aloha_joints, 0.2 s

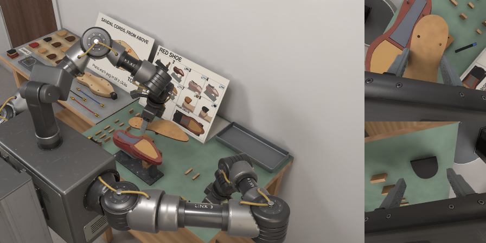R joints 96 63 -106 125 -64 5 62, 409 -311 873, 0 31 -95, -100 0 0, 82. L joints 123 -9 -130 87 -67 41 -75, 506 79 985, -11 30 -95, 94 35 0, 60. Torso joints 690. Camera -370 -816 2063, 59 48 -65, 64 -77 1
[2.143, -0.161, -2.268, 1.519, -1.173, 0.720, -1.305, 0.54, 1.681, 1.095, -1.849, 2.184, -1.121, 0.085, 1.080, 0.75, 0.690]

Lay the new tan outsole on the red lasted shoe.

[2.157, -0.135, -2.279, 1.626, -1.122, 0.620, -1.418, 0.46, 1.681, 1.095, -1.849, 2.183, -1.121, 0.086, 1.079, 0.75, 0.690]
